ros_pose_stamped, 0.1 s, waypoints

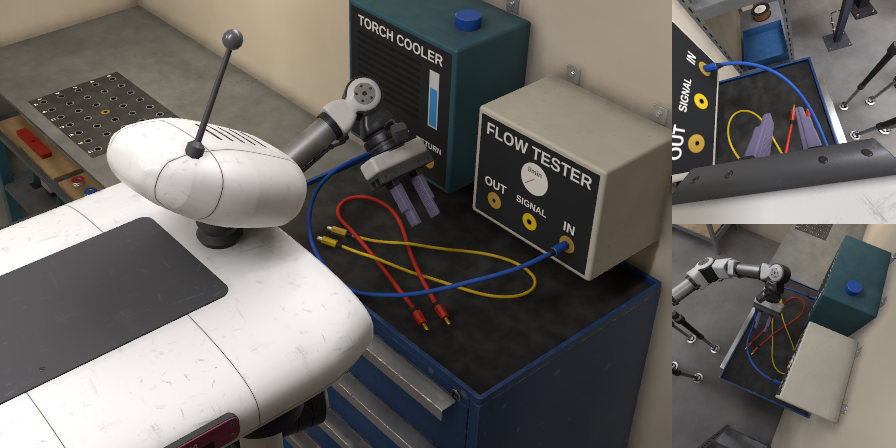R 674 197 1142, 0 -73 -68, -100 1 -1, 32. Base. Camera -299 -837 2143, 49 65 -58, 79 -62 -2
pose: {position: {x: 0.6741, y: 0.1970, z: 1.1419}, orientation: {x: 0.644, y: -0.652, z: 0.284, w: 0.281}}
gripper: {position: 0.0317}
base: {forward: 0.0000, left: 0.0000, turn_left: 0.000}

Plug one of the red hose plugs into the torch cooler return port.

pose: {position: {x: 0.6716, y: 0.1905, z: 1.1419}, orientation: {x: 0.630, y: -0.666, z: 0.277, w: 0.287}}
base: {forward: -0.0001, left: -0.0004, turn_left: 0.000}
